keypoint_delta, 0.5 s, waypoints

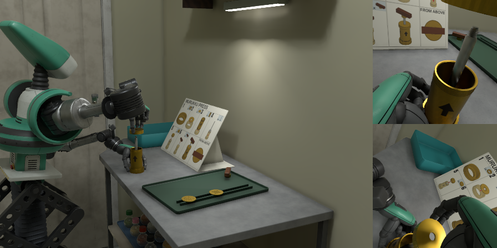R -216 382 1678, 0 100 0, 24 0 97, 53, tips 15 13 125, 24 81 126, 7 81 125, -10 43 56, -22 42 51. L -218 560 1680, 28 68 -67, -92 0 -39, 39, tips 14 -9 124, 15 -82 125, 6 -45 63, -10 -43 56, -22 -42 51. Base. Camera 1424, 0 21 98, 100 0 0

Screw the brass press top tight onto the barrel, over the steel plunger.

R498525496504500515497500486t503530494i499484498m499486497r500500500l501500500 L500500500514501505486501494t501476497i502524496m500500500r500500500l500500500 B500500500
